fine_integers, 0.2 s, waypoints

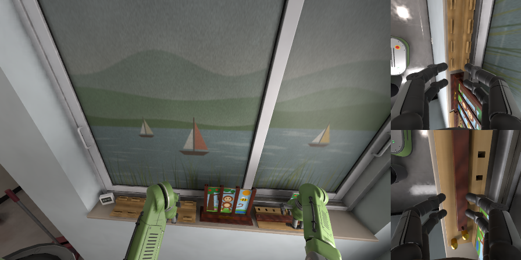R 661 -345 958, 15 3 -99, 97 20 15, 38, tips 19 -27 146, 18 27 146, -18 27 146, -18 -27 147. L 451 229 1110, 41 9 -91, 89 19 42, 31, tips 19 24 147, 18 -24 147, -18 -24 146, -18 24 147. Base. Camera 121 26 1707, 86 25 -45, 28 -96 0
66053,-34487,95792,19213,23565,1854,3755,1857,-2652,14614,1842,2703,14619,-1842,2685,14630,-1842,-2710,14657,45145,22873,110955,17827,21948,4828,3143,1867,2352,14668,1842,-2391,14683,-1842,-2350,14637,-1842,2370,14670,0,0,0

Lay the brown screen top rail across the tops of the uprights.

67862,-36809,96015,19042,23386,2138,3764,1857,-2660,14613,1842,2712,14613,-1842,2695,14624,-1842,-2719,14651,45155,22840,110953,17854,21955,4818,3199,1870,2310,14673,1842,-2389,14689,-1842,-2360,14632,-1842,2361,14676,-6,1,-1
